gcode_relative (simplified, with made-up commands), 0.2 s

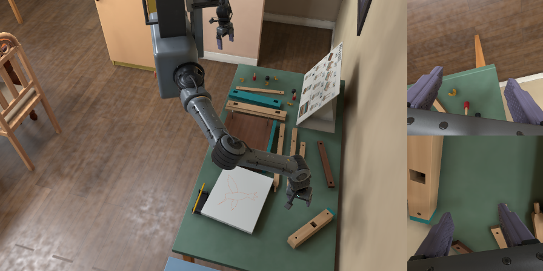R 442 -581 95, 23 11 -97, -80 59 -12, 68. L 339 499 171, 8 -5 -100, 78 62 3, 94. Base. Camera -65 -1324 1464, 9 65 -75, 99 -16 -2

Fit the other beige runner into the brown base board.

T1 G91 G1 X8.2 Y-46.6 Z-8.0 A3.7 B0.6 C-11.9 S67.9
